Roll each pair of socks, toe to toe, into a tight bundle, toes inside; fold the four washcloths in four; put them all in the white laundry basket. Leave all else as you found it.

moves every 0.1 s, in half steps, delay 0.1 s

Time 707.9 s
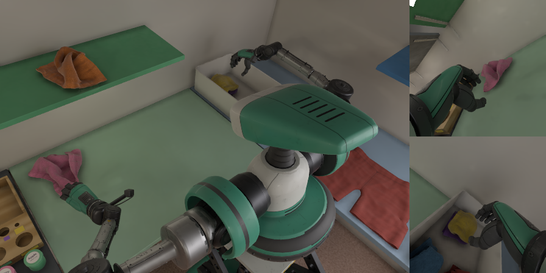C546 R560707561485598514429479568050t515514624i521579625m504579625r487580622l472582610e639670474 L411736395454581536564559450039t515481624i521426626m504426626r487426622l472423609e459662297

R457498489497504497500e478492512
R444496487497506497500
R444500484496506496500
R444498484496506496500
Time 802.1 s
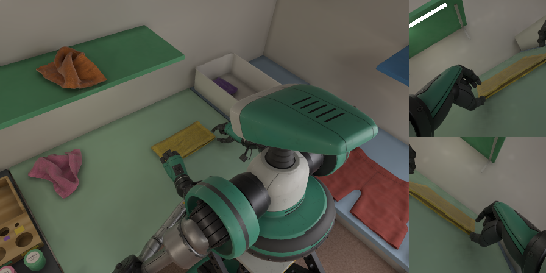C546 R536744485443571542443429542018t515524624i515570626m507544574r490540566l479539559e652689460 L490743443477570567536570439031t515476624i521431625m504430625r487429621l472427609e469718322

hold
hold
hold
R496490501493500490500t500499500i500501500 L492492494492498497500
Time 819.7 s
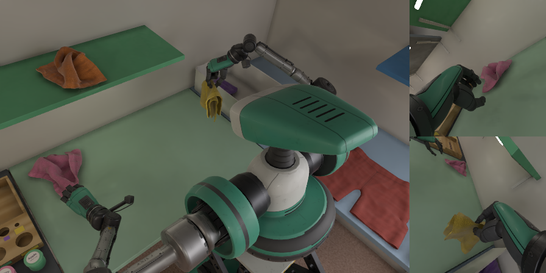C546 R526688501496600500400496499000t513540623i516558624m507545563r490543556l478542551e626673480 L411739395451577542559564451033t514477624i521429625m504428625r487428622l472426609e460669295

hold
hold
hold
hold
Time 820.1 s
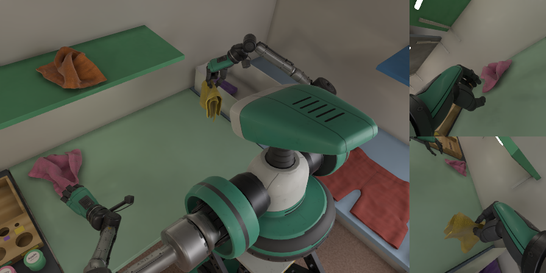C546 R526688501496600500400496499000t513540623i516558624m507545563r490543556l478542551e626673480 L411739395451577542559564451033t514477624i521429625m504428625r487428622l472426609e460669295

hold
hold
hold
hold
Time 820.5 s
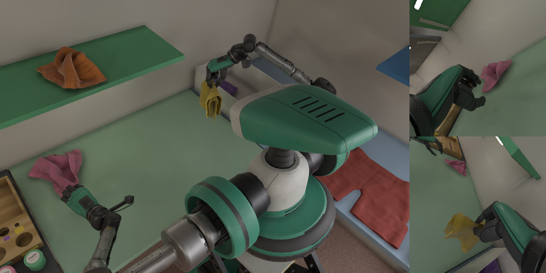C546 R526688501496600500400496499000t513540623i516558624m507545563r490543556l478542551e626673480 L411739395451577542559564451033t514477624i521429625m504428625r487428622l472426609e460669295

R510492526500508503500
R521486549501516504500e516488496
R526484560503518506500
R526482560503518506500
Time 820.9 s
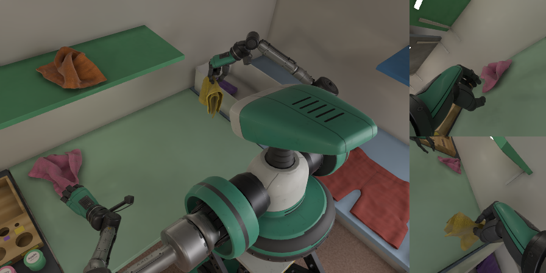C546 R529687508494600501400494507000t513540623i516558624m507545563r490543556l478542551e627672479 L411739395451577542559564451033t514477624i521429625m504428625r487428622l472426609e460669295

R526482560501520507500
R526482560501520507500
R525484559503518506500
R525484559503518506500
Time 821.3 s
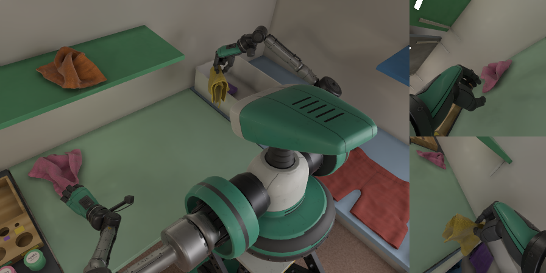C546 R534683521490599503403489521000t512540623i516558624m507545563r490543556l478542551e629671479 L411739395451577542559564451033t514477624i521429625m504428625r487428622l472426609e460669295

R526484560503520506500
R526482560500520506500
R522484559501518507500
R519490559503518506500
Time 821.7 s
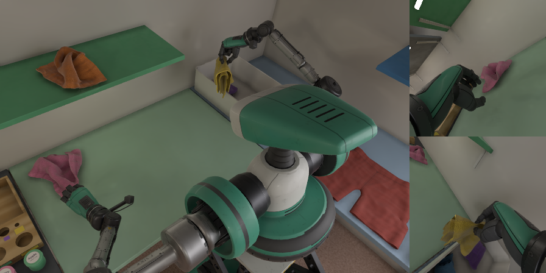C546 R540680534486599505407485534000t512540623i516558624m507545563r490543556l478542551e629671479 L411739395451577542559564451033t514477624i521429625m504428625r487428622l472426609e460669295

R516498559504518507500
R514504558507518510500
R511510561510518510500
R508512561510518510500e496502501
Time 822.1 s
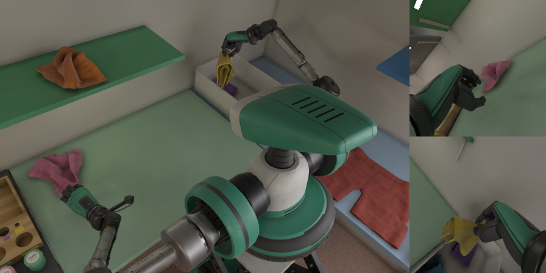C546 R542680547481598510413478545000t511540623i516558624m507545563r490543556l478542551e628671479 L411739395451577542559564451033t514477624i521429625m504428625r487428622l472426609e460669295

R506514560508516512500e496502501
R508514558508516512500
R506516560508518512500
R505514558508518512500
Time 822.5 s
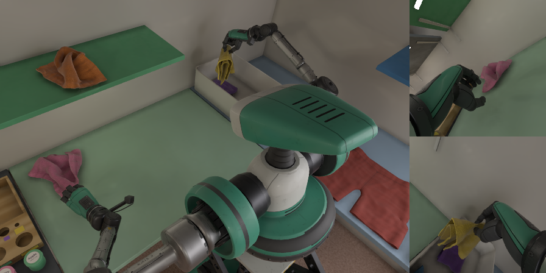C546 R544683561475595518422469554000t511540623i516558624m507545563r490543556l478542551e627672479 L411739395451577542559564451033t514477624i521429625m504428625r487428622l472426609e460669295

R505516555508518512500
R502520552508516512500
R497530544510512510500
R494540538512508510500
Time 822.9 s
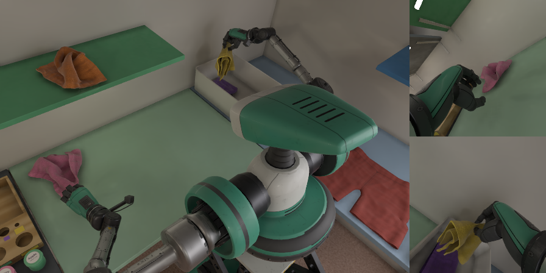C546 R544687573469591526432460561000t511540622i516558624m507545563r490543556l478542551e623674480 L411739395451577542559564451033t514477624i521429625m504428625r487428622l472426609e460669295

R489546532514506512500
R488550531512506513500
R486550529512504513500
R486552526511504512500
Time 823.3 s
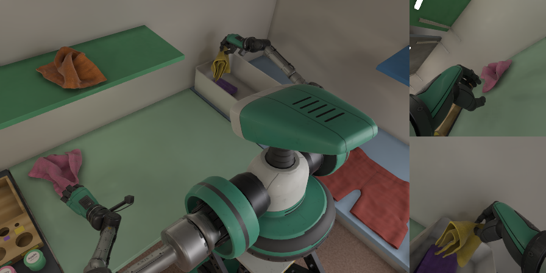C546 R541697580463586536438449559000t511540622i516558624m507545563r490543556l478542551e621680480 L411739395451577542559564451033t514477624i521429625m504428625r487428622l472426609e460669295

R486552526511506512500
R486548526511506512500
R494530517508504506500
Rt506516494
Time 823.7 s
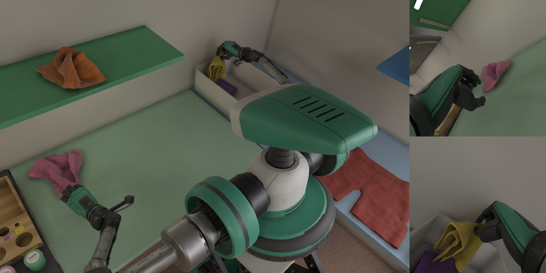C546 R538708586458580543444440557000t511541622i516558624m507545563r490543556l478542551e615687480 L411739395451577542559564451033t514477624i521429625m504428625r487428622l472426609e460669295

R500496500501500501500
hold
hold
R500500500
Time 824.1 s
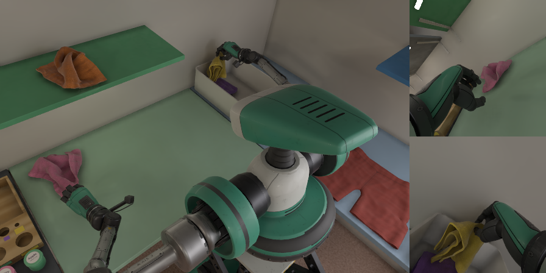C546 R538708586457579544445439557000t511541622i516558624m507545563r490543556l478542551e614688480 L411739395451577542559564451033t514477624i521429625m504428625r487428622l472426609e460669295

hold
hold
hold
hold
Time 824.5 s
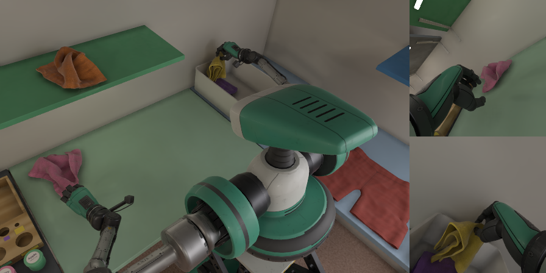C546 R538708586457579544445439557000t511541622i516558624m507545563r490543556l478542551e614688480 L411739395451577542559564451033t514477624i521429625m504428625r487428622l472426609e460669295

hold
hold
R501506501500492500500
R503512503501482501500
R503516503501478501500
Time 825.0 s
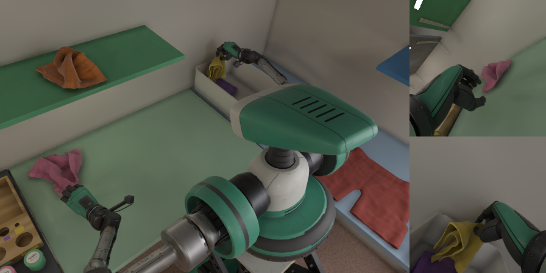C546 R538708586456579543444439556000t511541622i516558624m507545563r490543556l478542551e613688480 L411739395451577542559564451033t514477624i521429625m504428625r487428622l472426609e460669295

R501516501501480501500
R503514497503486500500
R504514493501494499500i503483493
R509512492500498500500
